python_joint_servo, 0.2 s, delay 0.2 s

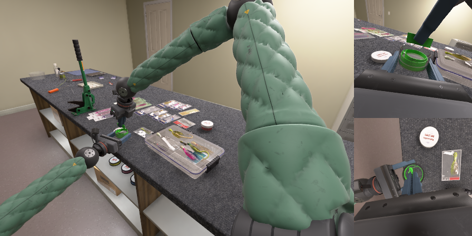R joints -35 135 15 105 -68 37 24, 811 -449 1029, 35 6 -93, 16 -99 0, 2. L joints 66 1 -81 76 -63 3 -53, 815 -452 971, 26 -97 -1, -97 -26 0, 68. Torso joints 641. Camera 125 -76 1431, 59 -67 -45, -75 -66 0
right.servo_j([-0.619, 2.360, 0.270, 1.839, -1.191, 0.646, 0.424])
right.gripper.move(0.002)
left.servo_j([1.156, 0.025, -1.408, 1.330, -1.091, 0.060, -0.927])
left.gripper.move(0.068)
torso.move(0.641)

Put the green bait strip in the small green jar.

right.servo_j([-0.629, 2.358, 0.276, 1.831, -1.179, 0.657, 0.412])
right.gripper.move(0.000)
left.servo_j([1.155, 0.025, -1.407, 1.330, -1.092, 0.061, -0.928])
left.gripper.move(0.058)
